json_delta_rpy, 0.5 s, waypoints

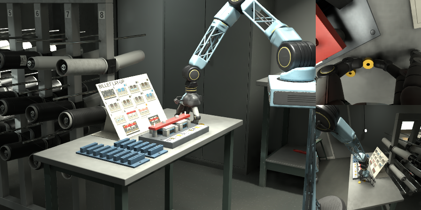R 567 -262 859, 0 -1 -100, 60 -80 1, 23, tips 0 -25 157, 30 115 165, 0 21 159, -30 114 165. Base. Camera 256 2115 1509, 20 -95 -22, -98 -20 0

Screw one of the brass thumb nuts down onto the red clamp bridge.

{"arm": {"position": {"x": 9.3, "y": 27.8, "z": 102.9}, "rotation": {"roll": 0.3, "pitch": 0.3, "yaw": 7.5}, "grip": 0.06, "thumb": {"thumb_x": 0.0, "thumb_y": 14.3, "thumb_z": -6.4}, "index": {"index_x": 0.0, "index_y": -15.6, "index_z": 10.0}, "middle": {"middle_x": 0.0, "middle_y": -23.0, "middle_z": -13.0}, "ring": {"ring_x": 0.0, "ring_y": -15.3, "ring_z": 9.8}}}
